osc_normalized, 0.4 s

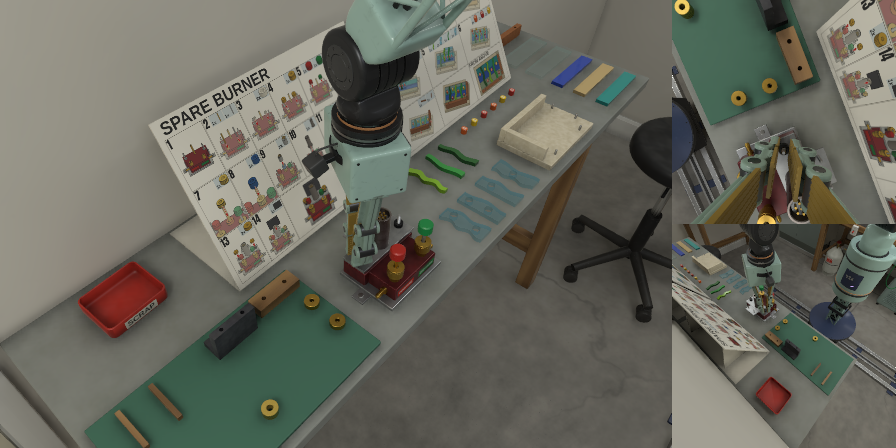R 774 -167 77, 1 0 -100, 87 -50 0, 14. Camera 408 293 753, 46 -51 -73, -74 -67 0

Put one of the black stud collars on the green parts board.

[-0.012, 0.072, 0.238, -0.001, 0.010, -0.028, 1.00]
